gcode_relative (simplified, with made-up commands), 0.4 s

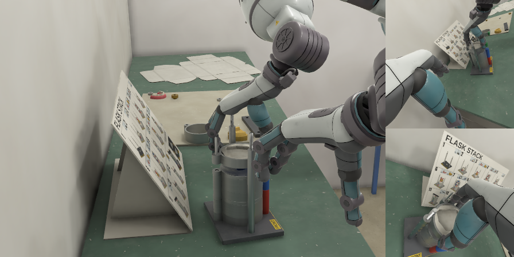R 605 150 174, -1 0 -100, 91 -42 -1, 83, tips 21 7 153, 31 111 155, 6 109 154. L 552 501 262, 3 -23 -97, -66 73 -19, 119, tips 22 14 152, 30 -130 154, 6 -130 154. Base. Camera 734 1163 620, -3 -93 -36, -100 4 -4

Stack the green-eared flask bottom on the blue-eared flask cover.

T1 G91 G1 X-0.3 Y0.0 Z-11.0 A-1.1 B-0.4 C-1.0 S68.0
